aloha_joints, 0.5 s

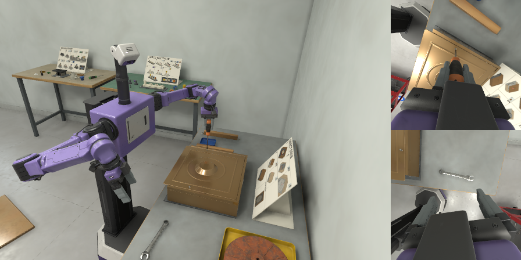R joints 105 108 100 128 -42 -109 33, 378 -408 275, 34 16 -93, 42 -91 0, 94. L joints 96 64 103 115 -30 -135 -140, 439 258 257, 0 2 -100, 89 45 1, 30. Torso joints 741. Base. Camera 900 -983 941, -35 81 -47, 91 42 3
[1.684, 1.111, 1.789, 2.010, -0.524, -2.353, -2.443, 0.32, 1.829, 1.879, 1.749, 2.233, -0.728, -1.905, 0.567, 1.00, 0.741, 0.000, 0.000, 0.000]

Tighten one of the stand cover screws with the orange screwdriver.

[1.901, 1.121, 1.543, 1.994, -0.533, -2.210, -1.292, 0.00, 1.829, 1.879, 1.748, 2.233, -0.728, -1.904, 0.567, 1.00, 0.741, 0.000, 0.000, 0.000]
